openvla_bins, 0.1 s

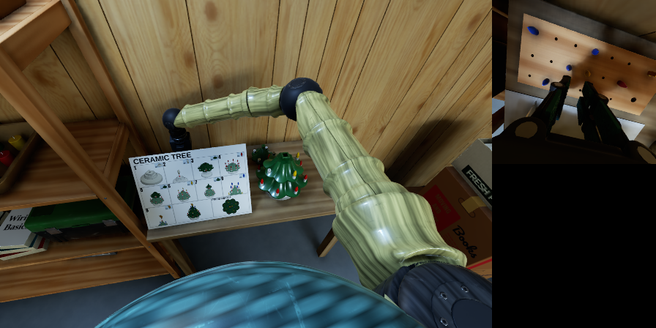R -271 -16 1012, 0 66 75, 99 -13 11, 24. Base. Head -19 49. Camera 845, 0 -65 -76

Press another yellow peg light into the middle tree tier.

123 130 129 128 130 129 55 128 128 128 128 128
